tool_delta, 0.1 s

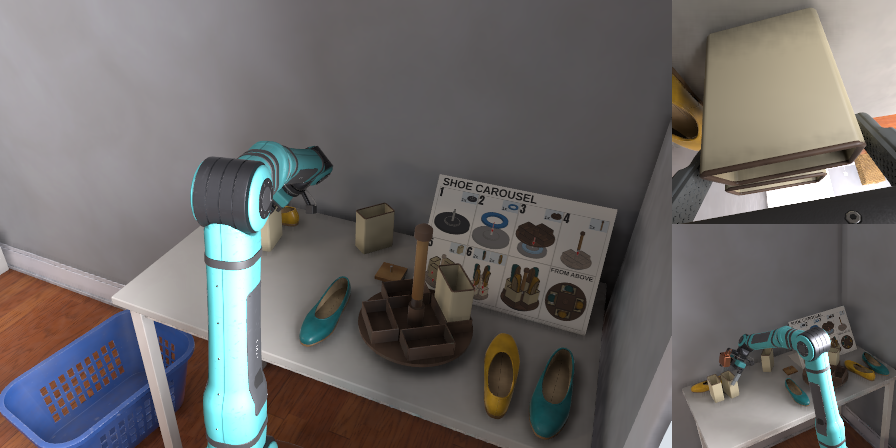R -203 820 1369, -64 74 20, -30 0 -96, 110. Camera 925, 0 53 85, 100 0 0

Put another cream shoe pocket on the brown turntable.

R502500504500500500501
